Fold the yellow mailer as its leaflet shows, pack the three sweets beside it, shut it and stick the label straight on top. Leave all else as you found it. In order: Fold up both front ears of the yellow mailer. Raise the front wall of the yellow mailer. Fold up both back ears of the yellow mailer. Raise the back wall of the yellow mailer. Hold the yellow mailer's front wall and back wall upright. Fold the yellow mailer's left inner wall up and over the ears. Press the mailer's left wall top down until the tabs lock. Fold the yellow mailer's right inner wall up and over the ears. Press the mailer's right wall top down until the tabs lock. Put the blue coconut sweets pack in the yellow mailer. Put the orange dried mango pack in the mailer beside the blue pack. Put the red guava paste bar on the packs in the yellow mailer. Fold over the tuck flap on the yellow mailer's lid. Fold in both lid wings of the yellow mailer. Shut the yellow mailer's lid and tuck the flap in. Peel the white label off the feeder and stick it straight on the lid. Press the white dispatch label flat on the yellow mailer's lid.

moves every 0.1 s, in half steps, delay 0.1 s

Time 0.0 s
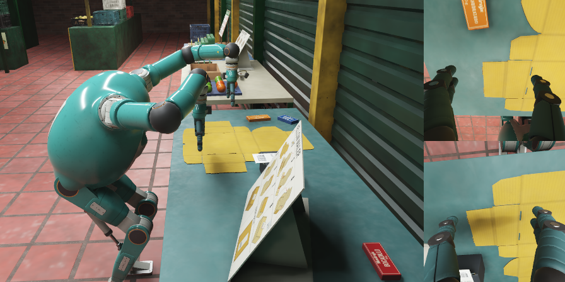C522 R487629582500600499497501600126t500425646i512574647m488574647e465584512 L522622698500600500504500400126t500575645i512426647m488426647e467577747

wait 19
R500496500 L500496500
R500486500e503500501 L500486500e503502501
R500472500e505494503 L500472500e504496499
R500462500e505486503 L500460500e504488499
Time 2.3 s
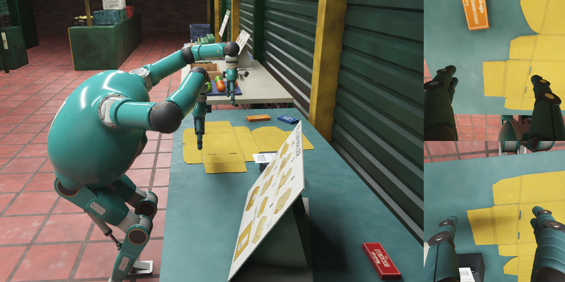C522 R487626582501600499497501600126t500425646i512574647m488574647e465583512 L522619698501600500504500400126t500575645i512426647m488426647e468576747

R500452500499500498500e504476505 L500450500499500498500e503478497
R500446500e502468506 L500444500e501468496
R500454500e499468504 L498454501e501468496
R500456500e499466503 L499456498e500466494
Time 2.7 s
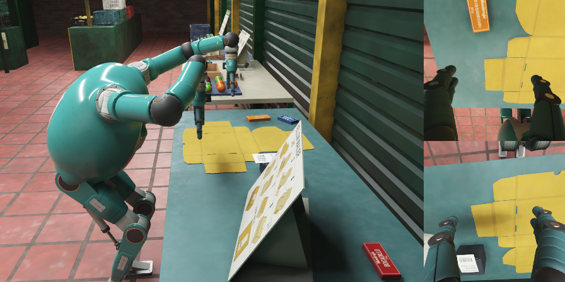C522 R487616582501600499497501600126t500425646i512574647m488574647e466577513 L522608698502600500504500400126t500575645i512426647m488426647e468571746

R500458500e497464503 L500458500e500464494
R498456501e497462503 L500454500502500499500e496462495
R498458501e494464502 L500456500e496462495
R500458500499500498500e492462502 L498458501e494460495
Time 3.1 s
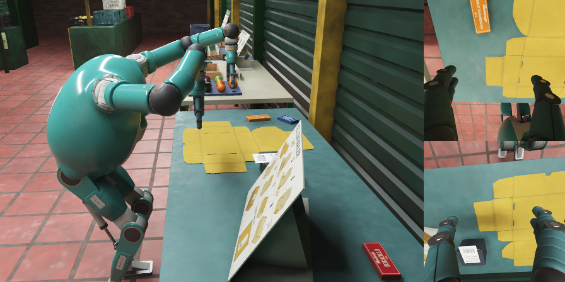C522 R486606582501600499497501600126t500425646i512574647m488574647e465569514 L522598697502600500504500400126t500575645i512426647m488426647e468562745

R500454500e490458503 L500454500499500498500e492456494
R500452500e490456503 L500452500e491454492
R500452500e486454502 L500454500e489452491
R500454500e486454502 L498456501e488452489
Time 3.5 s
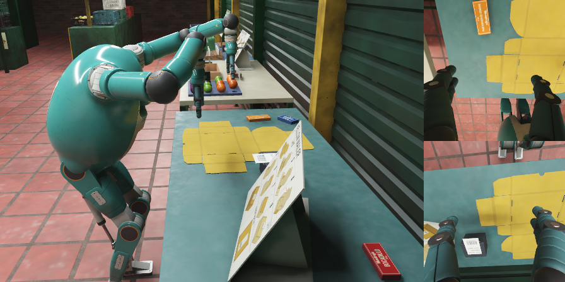C522 R486596582502600499497501600126t500425646i512574647m488574647e463560514 L522588698503600500504500400126t500575645i512426647m488426647e466552743

R500456500e485458505 L500458500e488452487
R500466500e483462505 L500466500e487456485
R500478500501500502500e480470504 L502480499501500502500e486464483
Re487488504 L502496499499500504500e493482485
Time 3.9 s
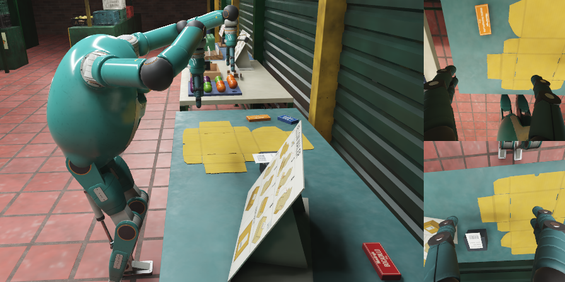C522 R486588582502600499497501600126t500425646i512574647m488574647e459551516 L522580698502600500504500400126t500575645i512426647m488426647e463543740

R502504499501500502500 L502508499
L502512499
R503498501500500500500
R500492500
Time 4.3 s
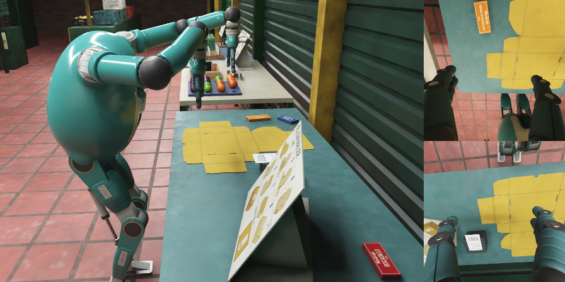C522 R487589582500600499497501600126t500425646i512574647m488574647e459552516 L522582697500600500504500400126t500575645i512426647m488426647e463543739

L498494501
B499499501
B496493505
B492485511
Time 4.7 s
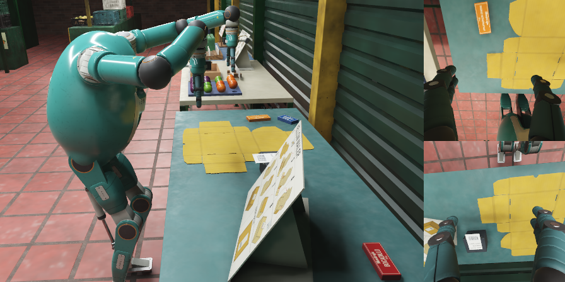C522 R487589582500600499496501600126t500425646i512574647m488574647e459552515 L521582698500600500505500400126t500575645i512426647m488426647e462543738

B488480515
B488481514
B492487509
hold
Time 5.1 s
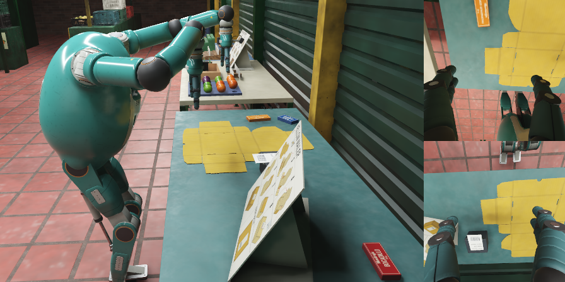C522 R484589576501600500492500600126t500425646i512574647m488574647e459552510 L514581694501600500508500400126t500575645i512426647m488426647e453543733

hold
hold
hold
hold
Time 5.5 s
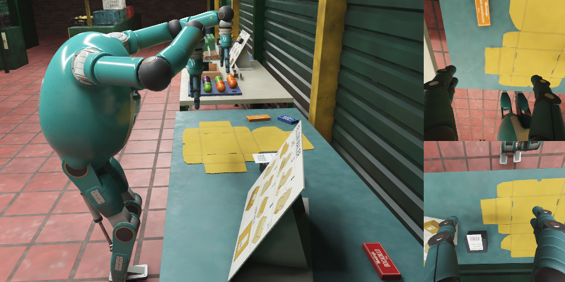C522 R484589578500600499492501600126t500425646i512574647m488574647e459552510 L515582695500600500508500400126t500575645i512426647m488426647e454543734

hold
hold
hold
hold
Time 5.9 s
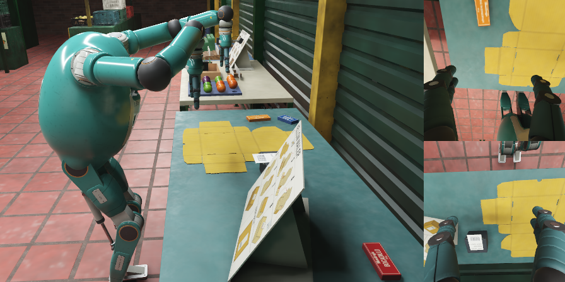C522 R484589577500600499492501600126t500425646i512574647m488574647e459552510 L514582695500600500508500400126t500575645i512426647m488426647e454543734

hold
R500500500 L500500500
L499502496498500501500
L499506490494498500500
L497508482488498502500
L494510475484498503500
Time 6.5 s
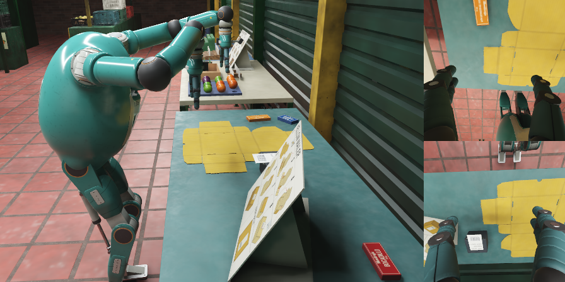C522 R484589577500600499492501600126t500425646i512574647m488574647e459552510 L514582693500600497509497400126t500575645i512426647m488426647e453544734

L493512464478496503500e494506508
L491514457472492504500e491506511
L487512452468490506500e492512513
L485510444463488507500e490520516
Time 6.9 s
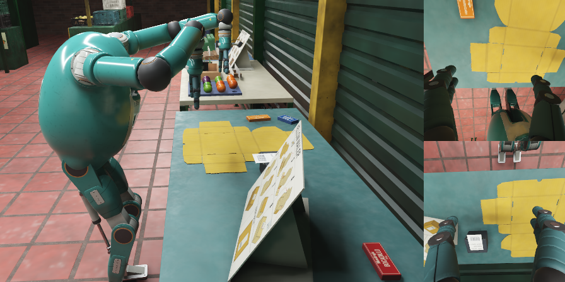C522 R484589577500600499492501600126t500425646i512574647m488574647e459552510 L512585684498598479513480403126t500575645i512426647m488426647e452546736

L483504438459486509500e488520516
L482494434454482512500e486520517
L481486431451480517500e486522517
L481480431446476521500e485526519
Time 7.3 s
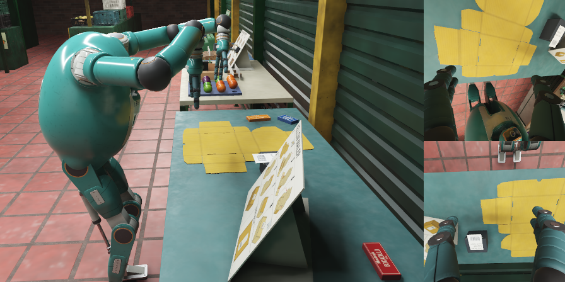C522 R484589577501600499492501600126t500425646i512574647m488574647e459552510 L509585670495586450527453416126t500575645i512426647m488426647e450551739

L486470433443470526500e481526520
L490456440441466531500e479526521
L494448447440464537500e477528522
L503444461440462542500e476528522
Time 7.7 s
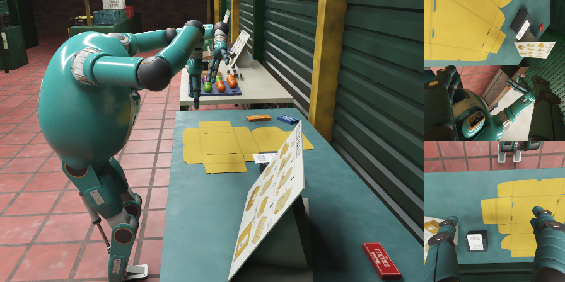C522 R484589577501600499492501600126t500425646i512574647m488574647e459552510 L506577655496557418554432450126t500575645i512426647m488426647e446556743

L515436474438458549500e474528523
L526436488438456555500e471528522
L537442503439454559500e471528522
L549444516439452559500e472524519
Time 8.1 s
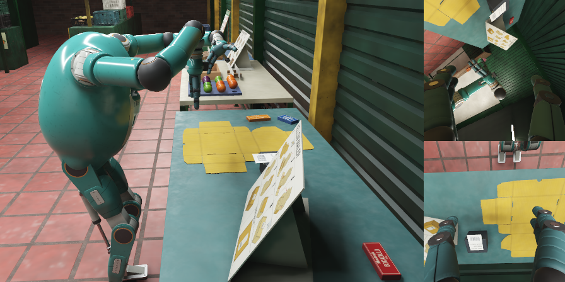C522 R484589577500600499492501600126t500425646i512574647m488574647e459552510 L510563650511516402586448501126t500575645i512426647m488426647e440561748

L560460523443452558500e478522515
L565470526449452551500e484516509
L565486526460454546500e491514505
L560500525469456543500e496512501
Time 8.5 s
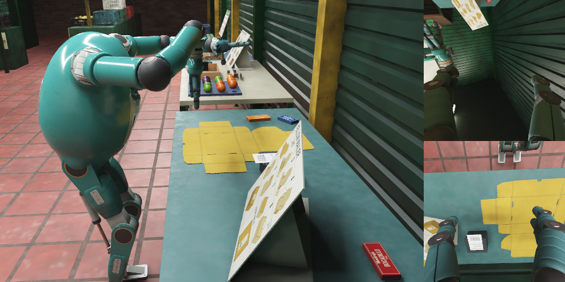C522 R484589577501600499492501600126t500425646i512574647m488574647e459552510 L524554655545489411589494545126t500575645i512426647m488426647e436564750

L553518523478458543500e498512501
L545536524483458545500e500510500
L532556523488460548500e500510500
L520570523495464552500e499508498
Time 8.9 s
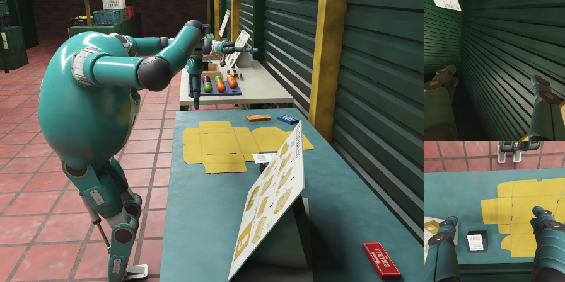C522 R484589577500600499492501600126t500425646i512574647m488574647e460552510 L535559661572496431567530568126t500575645i512426647m488426647e436567750

L504580520500470554500e499506498
L486592517505474555500e499504498
L471600515509478556500e500506500
L455596512511482555500e502504499
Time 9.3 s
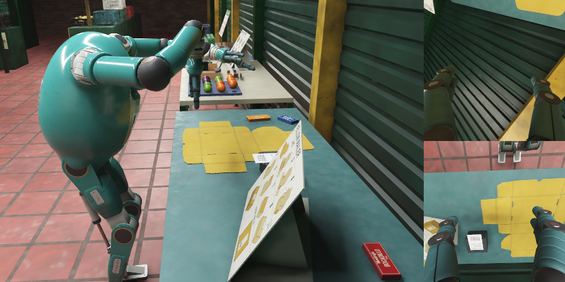C522 R484589577500600499492501600126t500425646i512574647m488574647e459552510 L535578666581527448534550580126t500575645i512426647m488426647e436568750

L442596510513486557500e502504499
L430590509517490555500e501502497
L421582510519494553500e501502497
L413576510520498550500e501504497
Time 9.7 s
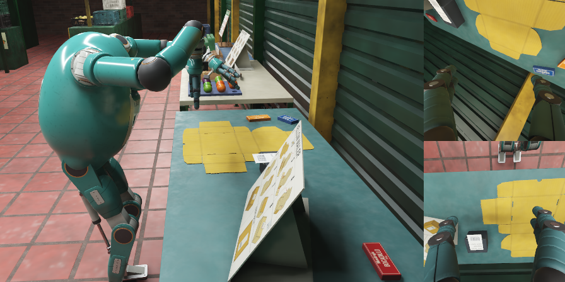C522 R484588577501600499492501600126t500425646i512574647m488574647e459551510 L521599668567563461505549587126t500575645i512426647m488426647e436569750

L411566511519502548500e504504499
L412552513521504546500e503502497
L412544515519506542500e503504497
L417532515518506538500e501502497
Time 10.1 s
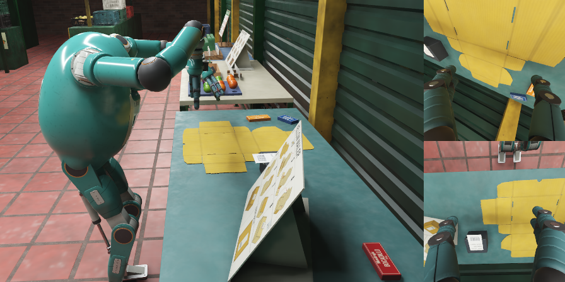C522 R484588577501600499492501600126t500425646i512574647m488574647e459551510 L501613671541587471492535593126t500575645i512426647m488426647e436570750

L421530516517508535500e503504497
L431518515515508529500e503500497
L438516515515508527500e503502497
L448510514513508523500e503502497
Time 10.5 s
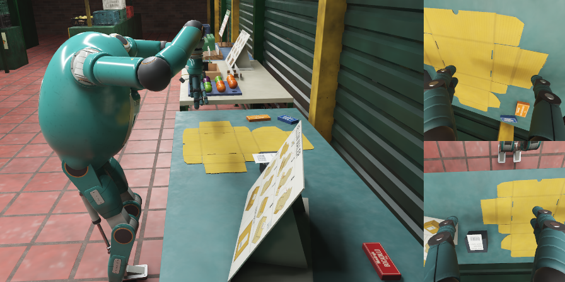C522 R484589577500600499492501600126t500425646i512574647m488574647e459552510 L486619674520596479490523597126t500575645i512426647m488426647e436571750

L458506513510506518500e503502497
L468506510509504514500e502502499
L477502507505504511500e502502499
L487498504504504505500
